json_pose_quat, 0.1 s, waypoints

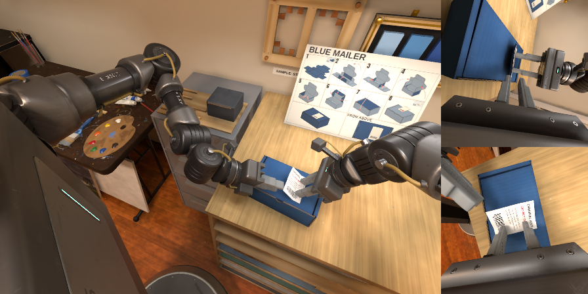R 556 -42 65, -15 43 -89, 94 33 0, 34. L 483 1 98, 67 -58 -47, 17 -49 85, 16. Base. Camera 205 -134 584, 39 52 -76, 77 -63 -3
{"right": {"position": [0.556, -0.042, 0.065], "rotation": [0.189, -0.562, -0.794, -0.137], "gripper": 0.034}, "left": {"position": [0.483, 0.001, 0.098], "rotation": [0.437, 0.819, 0.252, 0.274], "gripper": 0.016}, "base": [0.000, 0.000, 0.000]}

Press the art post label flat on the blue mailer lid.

{"right": {"position": [0.556, -0.042, 0.063], "rotation": [0.188, -0.566, -0.791, -0.137]}, "left": {"position": [0.473, 0.010, 0.116], "rotation": [0.438, 0.818, 0.252, 0.274]}}
